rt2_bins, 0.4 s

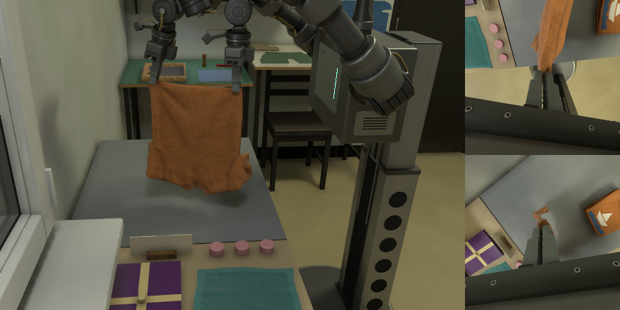R 653 -17 407, 24 -9 -97, -35 -94 0, 3. L 421 68 409, 0 0 -100, -35 -94 0, 4. Base. Camera 584 1256 770, -12 -89 -43, -99 12 3

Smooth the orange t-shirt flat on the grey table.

0 128 128 128 128 128 128 255 128 128 128 128 128 128 241 128 128 134
